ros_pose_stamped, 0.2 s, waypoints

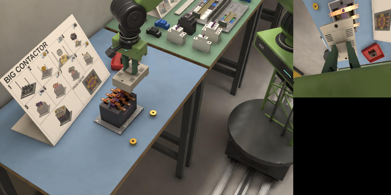R 886 117 199, -1 0 -100, 61 -79 0, 25. Base. Camera 1154 1017 1024, -24 -66 -71, -94 34 1
pose: {position: {x: 0.8862, y: 0.1173, z: 0.1988}, orientation: {x: -0.946, y: -0.325, z: 0.003, w: 0.000}}
gripper: {position: 0.0252}
base: {forward: 0.0000, left: 0.0000, turn_left: 0.000}

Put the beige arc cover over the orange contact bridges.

pose: {position: {x: 0.9267, y: 0.1253, z: 0.1932}, orientation: {x: -0.944, y: -0.329, z: -0.001, w: -0.002}}
gripper: {position: 0.0122}
base: {forward: 0.0000, left: -0.0002, turn_left: 0.000}
